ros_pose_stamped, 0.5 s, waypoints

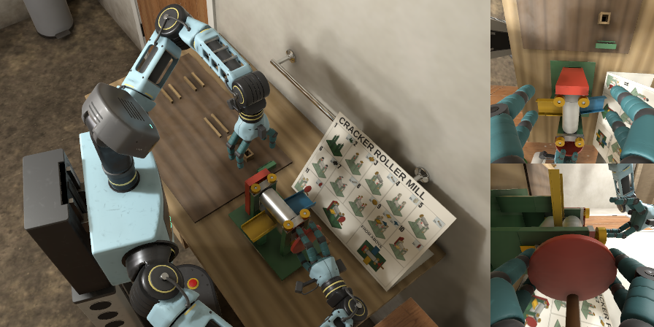R 455 -121 961, -16 99 0, 0 0 100, 82, tips 19 -49 131, 19 50 132, -19 51 132, -19 -51 131. L 375 100 1095, 1 -5 -100, 93 38 -1, 91, tips 19 54 131, 19 -53 131, -19 -53 131, -19 53 131. Base. Camera 156 -622 2119, 15 55 -82, 96 -27 -1
right_pose: {position: {x: 0.4552, y: -0.1207, z: 0.9610}, orientation: {x: 0.058, y: -0.703, z: -0.706, w: 0.055}}
right_gripper: {position: 0.0822}
right_thumb: {thumb_x: 0.0194, thumb_y: -0.0489, thumb_z: 0.1311}
right_index: {index_x: 0.0186, index_y: 0.0495, index_z: 0.1316}
right_middle: {middle_x: -0.0186, middle_y: 0.0514, middle_z: 0.1315}
right_ring: {ring_x: -0.0186, ring_y: -0.0513, ring_z: 0.1313}
left_pose: {position: {x: 0.3746, y: 0.1004, z: 1.0950}, orientation: {x: 0.557, y: 0.830, z: -0.020, w: 0.018}}
left_gripper: {position: 0.0909}
left_thumb: {thumb_x: 0.0185, thumb_y: 0.0540, thumb_z: 0.1310}
left_index: {index_x: 0.0186, index_y: -0.0531, index_z: 0.1314}
left_middle: {middle_x: -0.0186, middle_y: -0.0533, middle_z: 0.1311}
left_ring: {ring_x: -0.0186, ring_y: 0.0532, ring_z: 0.1312}
base: {forward: 0.0000, left: 0.0000, turn_left: 0.000}

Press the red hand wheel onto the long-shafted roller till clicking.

right_pose: {position: {x: 0.4559, y: -0.1214, z: 0.9614}, orientation: {x: 0.058, y: -0.703, z: -0.707, w: 0.055}}
right_gripper: {position: 0.0670}
right_thumb: {thumb_x: 0.0184, thumb_y: -0.0238, thumb_z: 0.1301}
right_index: {index_x: 0.0186, index_y: 0.0085, index_z: 0.1266}
right_middle: {middle_x: -0.0186, middle_y: 0.0084, middle_z: 0.1265}
right_ring: {ring_x: -0.0186, ring_y: -0.0082, ring_z: 0.1263}
left_pose: {position: {x: 0.3753, y: 0.0987, z: 1.0949}, orientation: {x: 0.557, y: 0.830, z: -0.020, w: 0.018}}
left_thumb: {thumb_x: 0.0185, thumb_y: 0.0538, thumb_z: 0.1310}
left_index: {index_x: 0.0186, index_y: -0.0532, index_z: 0.1314}
left_middle: {middle_x: -0.0186, middle_y: -0.0532, middle_z: 0.1310}
left_ring: {ring_x: -0.0186, ring_y: 0.0536, ring_z: 0.1312}
base: {forward: 0.0002, left: -0.0005, turn_left: -0.002}
